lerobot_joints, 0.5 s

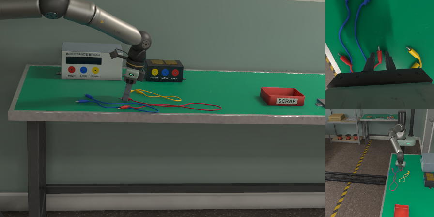R joints 20 77 49 61 -48 73 -145, 667 30 15, -20 4 -98, 19 98 0, 26. Torso joints 522. Base. Camera 511 -1925 666, 14 93 -33, 99 -13 7
{"j1.pos": 20.2, "j2.pos": 76.9, "j3.pos": 49.2, "j4.pos": 60.7, "j5.pos": -47.8, "j6.pos": 73.2, "j7.pos": -144.6, "grip.pos": 24, "t1.pos": 522.0, "forward.pos": 0.0, "left.pos": 0.0, "turn_left.pos": 0.0}

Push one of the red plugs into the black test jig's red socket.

{"j1.pos": 20.1, "j2.pos": 77.0, "j3.pos": 49.2, "j4.pos": 60.7, "j5.pos": -47.9, "j6.pos": 73.0, "j7.pos": -144.5, "grip.pos": 0, "t1.pos": 522.0, "forward.pos": 0.0, "left.pos": 0.0, "turn_left.pos": 0.0}
